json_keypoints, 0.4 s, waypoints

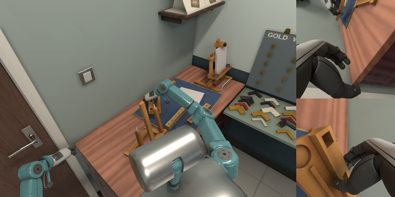R 752 -292 891, 36 -26 -90, 51 86 -5, 31, tips 16 23 124, 24 70 125, 7 69 125. L 619 308 899, 48 -4 -88, -29 93 -20, 50, tips 15 -14 124, 24 -80 125, 6 -79 125. Base. Camera -52 170 1696, 68 -37 -64, -52 -85 -6
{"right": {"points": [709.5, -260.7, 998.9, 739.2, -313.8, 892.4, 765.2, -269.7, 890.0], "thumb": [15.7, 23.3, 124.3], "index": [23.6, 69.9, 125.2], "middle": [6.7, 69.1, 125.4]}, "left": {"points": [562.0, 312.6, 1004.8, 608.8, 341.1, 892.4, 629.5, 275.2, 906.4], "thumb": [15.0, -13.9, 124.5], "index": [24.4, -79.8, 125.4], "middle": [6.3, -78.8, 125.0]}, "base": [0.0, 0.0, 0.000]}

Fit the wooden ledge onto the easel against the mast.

{"right": {"points": [708.9, -260.1, 1001.9, 742.5, -307.1, 895.2, 761.2, -275.9, 893.6], "thumb": [17.8, 48.5, 116.3], "index": [22.3, 57.8, 122.2], "middle": [5.9, 56.7, 120.3]}, "left": {"points": [562.0, 313.2, 1005.9, 609.1, 341.3, 893.5, 629.3, 275.3, 907.5], "thumb": [14.7, -13.7, 124.5], "index": [24.3, -78.9, 125.3], "middle": [6.2, -79.0, 125.0]}, "base": [0.0, 0.1, 0.000]}
